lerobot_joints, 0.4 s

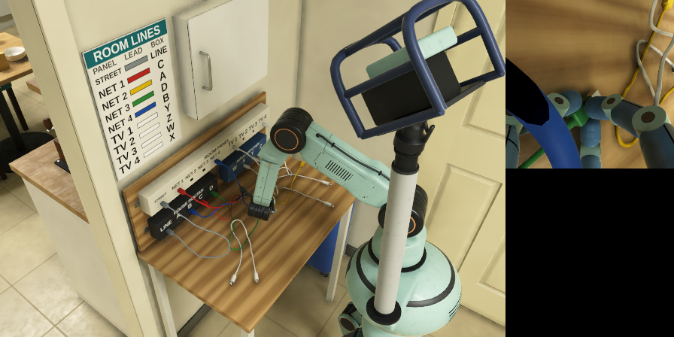R joints -13 52 113 79 -49 51, 500 -67 20, 39 -66 -64, -62 -71 35, 8, tips 0 -16 145, 4 2 144, -13 8 146. Torso joints 301. Base. Camera -186 913 1200, 46 -61 -64, -80 -60 -1
{"j1.pos": -12.8, "j2.pos": 51.8, "j3.pos": 113.2, "j4.pos": 79.4, "j5.pos": -49.1, "j6.pos": 51.3, "grip.pos": 6, "thumb_x.pos": 0.0, "thumb_y.pos": -16.4, "thumb_z.pos": 145.5, "index_x.pos": 3.9, "index_y.pos": 2.1, "index_z.pos": 144.5, "middle_x.pos": -13.1, "middle_y.pos": 8.4, "middle_z.pos": 145.7, "t1.pos": 300.9, "forward.pos": 0.0, "left.pos": 0.0, "turn_left.pos": 0.0}

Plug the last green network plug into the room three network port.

{"j1.pos": -12.9, "j2.pos": 49.9, "j3.pos": 114.2, "j4.pos": 80.4, "j5.pos": -48.9, "j6.pos": 50.0, "grip.pos": 0, "thumb_x.pos": 0.0, "thumb_y.pos": -10.8, "thumb_z.pos": 143.5, "index_x.pos": -2.7, "index_y.pos": -1.1, "index_z.pos": 141.3, "middle_x.pos": -5.1, "middle_y.pos": 2.9, "middle_z.pos": 141.6, "t1.pos": 300.9, "forward.pos": 0.0, "left.pos": 0.0, "turn_left.pos": 0.0}
